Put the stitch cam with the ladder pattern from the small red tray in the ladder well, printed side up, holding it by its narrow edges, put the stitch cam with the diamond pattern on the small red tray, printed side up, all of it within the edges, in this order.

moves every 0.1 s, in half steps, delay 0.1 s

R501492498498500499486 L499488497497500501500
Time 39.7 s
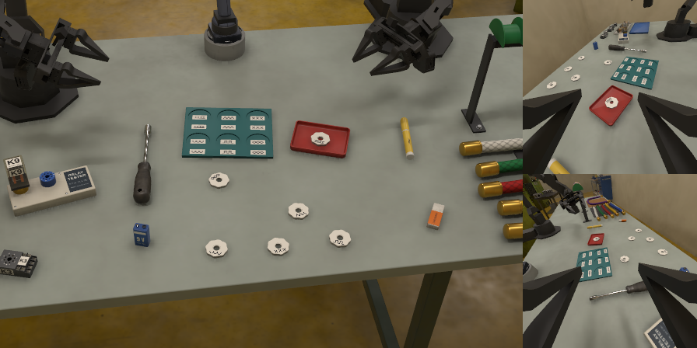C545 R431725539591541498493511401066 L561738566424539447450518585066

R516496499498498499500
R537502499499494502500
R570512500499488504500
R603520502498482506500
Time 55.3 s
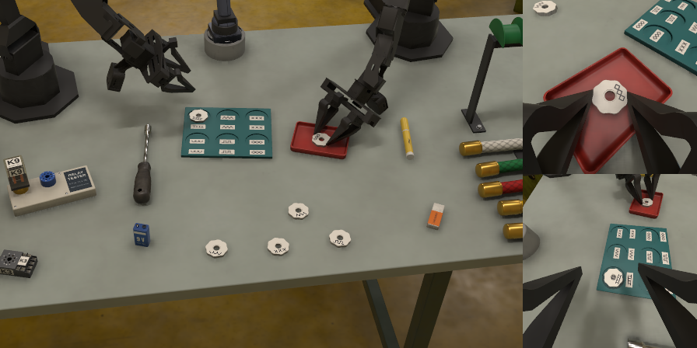C545 R468756571567572518521505402066 L543777552446571455435498576039

hold
hold
L501482496500500500500
L497448493498500503500
L507418512495500504500
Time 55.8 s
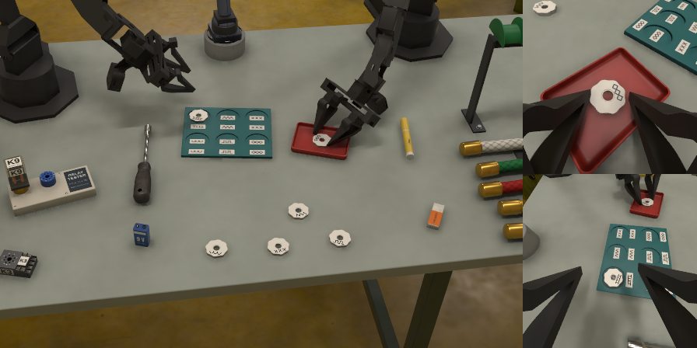C545 R468755571567572518521505402066 L543777552446572456435498576045

L525394539491502506500
L541388564488504507521
L549396577
L541410567492504504500
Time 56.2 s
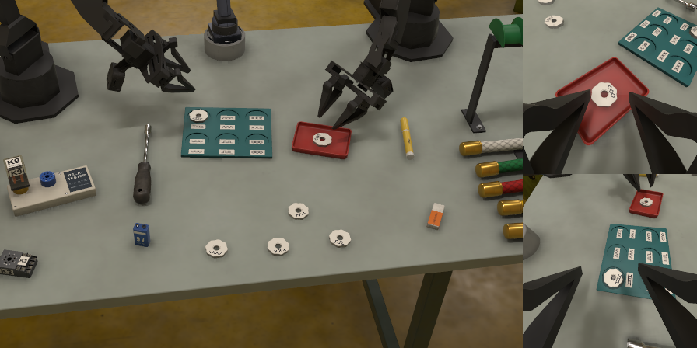C545 R468755571567572518521505402066 L547764559444570455435497576050

L526428547
L514450529
L507464515
L504474508
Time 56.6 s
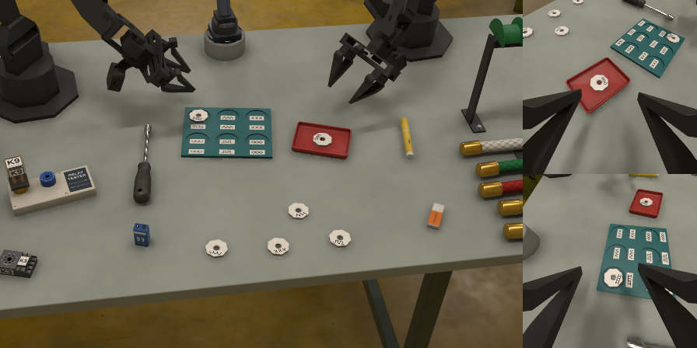C545 R468755571567572518521505402066 L551755567443569455436497577066

hold
hold
hold
hold
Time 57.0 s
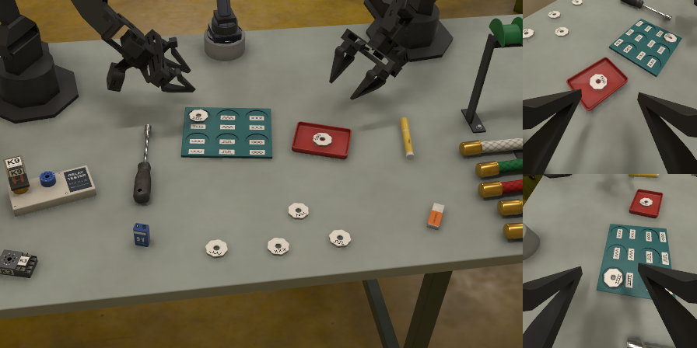C545 R468755571567572518521505402066 L551755567443569455437498577066

hold
hold
hold
hold
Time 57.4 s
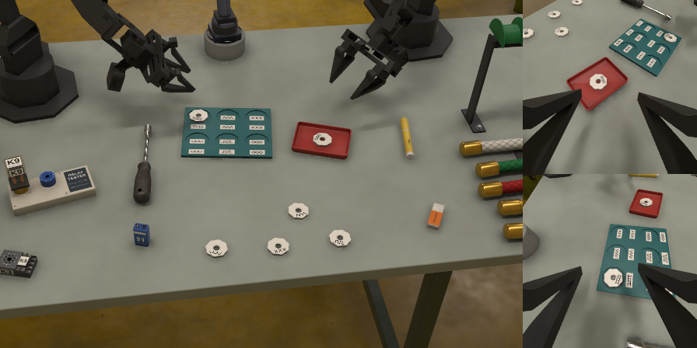C545 R468755571567572518521505402066 L551755567443569455437498577066

hold
hold
hold
hold
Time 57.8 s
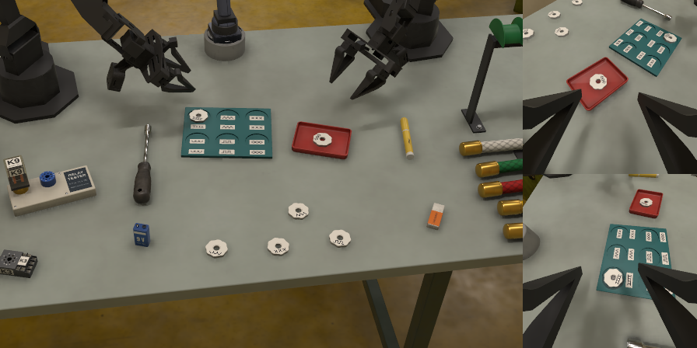C545 R468755571567572518521505402066 L551755567443569455437498577066

done
